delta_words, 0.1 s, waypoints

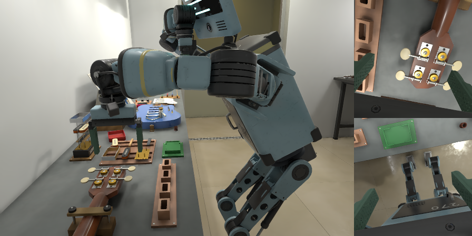R 32 92 1012, 0 100 0, -4 0 100, 110. L -174 266 623, 0 100 0, -100 0 -2, 110. Base. Camera 430, -1 28 96, 100 4 0

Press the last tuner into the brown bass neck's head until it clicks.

done
